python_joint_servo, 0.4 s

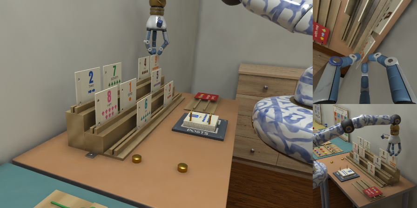R joints 25 59 12 33 -10 88 -19, 650 -233 213, 1 0 -100, 100 0 1, 20, tips 0 -20 146, 15 8 146, -15 8 145. Torso joints 499. Base. Camera 277 701 301, 34 -89 -31, -93 -37 5
arm.servo_j([0.436, 1.038, 0.202, 0.574, -0.167, 1.529, -0.327])
arm.gripper.move(0.020)
arm.move_thumb(0.000, -0.020, 0.146)
arm.move_index(0.015, 0.008, 0.146)
arm.move_middle(-0.015, 0.008, 0.145)
torso.move(0.499)
base.move(0.000, 0.000, 0.000)

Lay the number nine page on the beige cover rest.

arm.servo_j([0.440, 1.029, 0.200, 0.662, -0.166, 1.443, -0.317])
arm.gripper.move(0.012)
arm.move_thumb(0.000, -0.015, 0.146)
arm.move_index(0.012, 0.006, 0.146)
arm.move_middle(-0.012, 0.007, 0.146)
